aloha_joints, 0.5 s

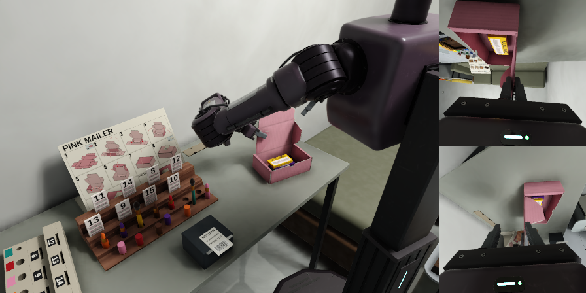R joints 45 49 -52 93 -67 -1 29, 514 -136 997, 13 57 -81, -99 5 -12, 54. L joints 42 40 -59 76 -59 21 17, 487 67 938, -5 -82 -57, 100 -5 0, 7. Torso joints 861. Base. Camera -424 704 1606, 75 -36 -55, -44 -90 -1
[0.731, 0.696, -1.035, 1.323, -1.038, 0.358, 0.292, 0.06, 0.794, 0.854, -0.906, 1.619, -1.174, -0.021, 0.502, 0.49, 0.861, 0.000, 0.000, 0.000]

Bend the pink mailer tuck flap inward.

[0.745, 0.705, -1.061, 1.330, -1.020, 0.372, 0.305, 0.04, 1.118, 0.586, -1.201, 1.646, -1.305, -0.424, 0.866, 0.49, 0.861, 0.000, 0.000, 0.000]
